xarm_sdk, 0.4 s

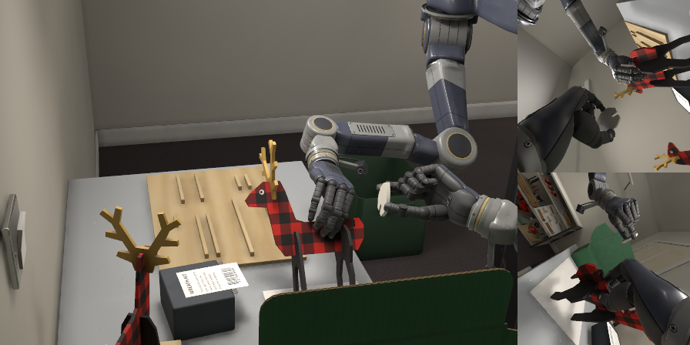R 578 91 966, 52 46 -71, -2 85 53, 0, tips 14 38 124, 19 55 125, 4 52 126, -12 49 120, -27 50 108. L 553 222 1098, 92 -37 7, 38 92 -10, 25, tips 15 -19 124, 14 -73 125, 6 -45 63, -10 -43 56, -22 -42 51. Base. Camera 1207 1021 1662, -41 -79 -46, -89 45 1
right.set_servo_cartesian([578.3, 90.6, 966.3, 143.3, 27.0, 162.9])
right.set_gripper_position(1)
right.move_thumb(13.9, 38.2, 124.2)
right.move_index(19.1, 54.6, 125.2)
right.move_middle(4.3, 52.1, 126.2)
right.move_ring(-11.8, 49.4, 119.6)
right.move_little(-27.2, 49.8, 108.4)
left.set_servo_cartesian([553.4, 221.8, 1097.7, -53.1, 83.1, -75.3])
left.set_gripper_position(220)
left.move_thumb(14.8, -19.0, 124.3)
left.move_index(14.4, -72.6, 125.5)
left.move_middle(6.5, -45.2, 62.7)
left.move_ring(-10.4, -43.4, 55.7)
left.move_little(-22.0, -41.9, 50.9)
base.move(0.0, 0.0, 0.0)

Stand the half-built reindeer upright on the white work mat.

right.set_servo_cartesian([589.8, 122.7, 970.7, 161.2, 24.9, 170.8])
right.set_gripper_position(0)
right.move_thumb(13.9, 66.7, 110.7)
right.move_index(19.5, 38.4, 118.2)
right.move_middle(4.9, 45.1, 123.3)
right.move_ring(-11.6, 46.8, 117.8)
right.move_little(-27.1, 49.8, 108.4)
left.set_servo_cartesian([553.4, 221.6, 1097.8, -53.0, 83.1, -75.3])
left.set_gripper_position(87)
left.move_thumb(14.8, -35.0, 121.3)
left.move_index(17.4, -56.6, 121.5)
left.move_middle(6.5, -44.4, 63.4)
left.move_ring(-10.6, -43.7, 55.3)
left.move_little(-21.5, -41.9, 51.0)
